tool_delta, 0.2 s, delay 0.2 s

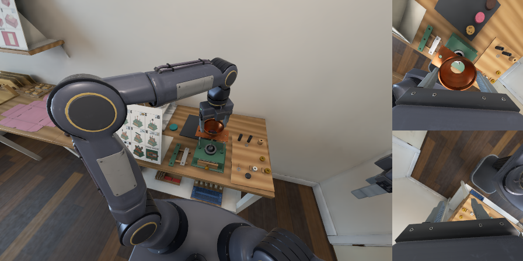R 471 377 113, 0 100 0, -90 0 -43, 66. L 71 401 361, 0 100 -1, 96 0 28, 87. Base. Camera 657, 0 76 65, 100 0 0

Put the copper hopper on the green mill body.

L500502536500501501493
